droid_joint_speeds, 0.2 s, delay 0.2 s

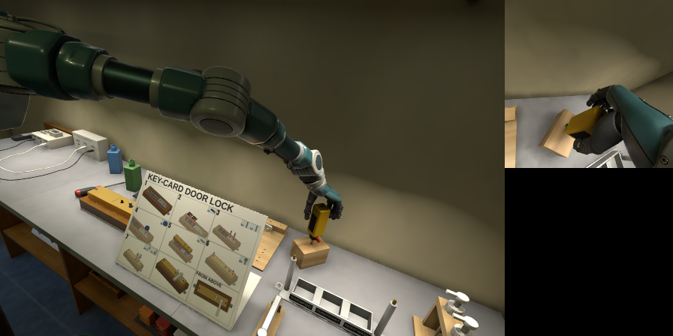R joints 81 68 -123 49 -91 24 -140, 527 -677 189, -1 -1 -100, 73 -69 0, 66, tips 15 6 125, 21 87 125, 4 87 125, -13 88 121, -28 89 109. Torso joints 905. Base. Camera -179 -702 637, 84 33 -42, 41 -91 11

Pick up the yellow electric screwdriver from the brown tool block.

[0.00, 0.00, 0.00, 0.00, 0.00, 0.00, 0.00, 0.43, 0.000, 0.008, 0.000, 0.000, -0.016, 0.000, 0.000, -0.016, 0.000, 0.000, -0.016, 0.000, 0.000, -0.022, 0.000, 0.000, 0.000, 0.000, 0.00]
